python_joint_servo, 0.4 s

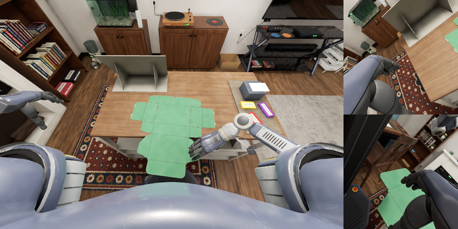R joints 87 62 -120 111 106 -73 -95, 201 -152 897, -11 24 -97, -42 87 26, 96, tips 15 -12 123, 21 106 124, 4 106 125, -13 107 122, -28 104 102. L joints 98 54 -42 111 69 -105 -13, 307 470 1102, 0 1 -100, -100 0 0, 96, tips 15 12 123, 21 -106 124, 4 -106 125, -13 -107 122, -28 -104 102. Torso joints 635. Base. Head 0 60. Camera 71 1 1484, 51 0 -86, 0 -100 0
right.servo_j([1.520, 1.079, -2.102, 1.930, 1.857, -1.279, -1.661])
right.gripper.move(0.096)
right.move_thumb(0.015, -0.012, 0.123)
right.move_index(0.021, 0.106, 0.124)
right.move_middle(0.004, 0.106, 0.125)
right.move_ring(-0.013, 0.107, 0.122)
right.move_little(-0.028, 0.104, 0.102)
left.servo_j([1.705, 0.941, -0.741, 1.930, 1.202, -1.835, -0.219])
left.gripper.move(0.096)
left.move_thumb(0.015, 0.012, 0.123)
left.move_index(0.021, -0.106, 0.124)
left.move_middle(0.004, -0.106, 0.125)
left.move_ring(-0.013, -0.107, 0.122)
left.move_little(-0.028, -0.104, 0.102)
torso.move(0.635)
base.move(0.000, 0.000, 0.000)
head.move(0.001, 1.047)

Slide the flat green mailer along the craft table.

right.servo_j([1.541, 1.073, -2.112, 1.930, 1.868, -1.279, -1.666])
head.move(0.004, 1.046)
